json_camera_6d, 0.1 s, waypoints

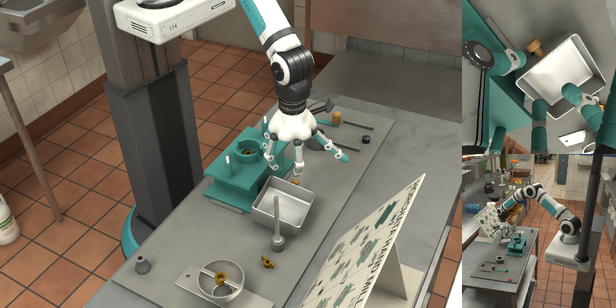R 143 17 1158, 8 78 63, -46 58 -67, 54, tips 0 -35 147, 113 -37 129, 21 28 147, -20 28 147, -75 -24 151. Base. Camera 883, -8 -78 -63
{"arm": {"position": [0.143, 0.017, 1.158], "rotation": [0.887, 0.234, -0.398, -0.456, 0.585, -0.671], "gripper": 0.054, "thumb": [0.000, -0.035, 0.147], "index": [0.113, -0.037, 0.129], "middle": [0.021, 0.028, 0.147], "ring": [-0.020, 0.028, 0.147], "little": [-0.075, -0.024, 0.151]}, "base": [0.000, 0.000, 0.000]}

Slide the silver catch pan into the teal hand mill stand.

{"arm": {"position": [0.146, 0.021, 1.161], "rotation": [0.889, 0.262, -0.375, -0.455, 0.587, -0.669], "gripper": 0.053, "thumb": [0.000, -0.035, 0.147], "index": [0.113, -0.036, 0.129], "middle": [0.020, 0.028, 0.147], "ring": [-0.020, 0.028, 0.147], "little": [-0.057, -0.018, 0.153]}, "base": [0.000, 0.000, 0.000]}
